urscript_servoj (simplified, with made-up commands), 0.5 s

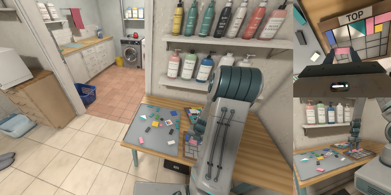R joints 14 28 -8 129 11 23 -7, 418 -137 63, 1 0 -100, -41 -91 -1, 49. Torso joints 485. Base. Camera 9 154 749, 78 4 -62, 5 -100 0
servoj([0.2412, 0.4917, -0.1459, 2.2534, 0.1903, 0.4031, -0.1226])
rq_move(141)
set_torso([0.485])
set_base([0.000, 0.000, 0.0000])

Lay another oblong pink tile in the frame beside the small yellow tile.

servoj([0.5360, 0.5588, -0.0893, 2.1585, 0.1174, 0.4226, -0.4615])
rq_move(148)
set_base([0.000, 0.000, 0.0002])
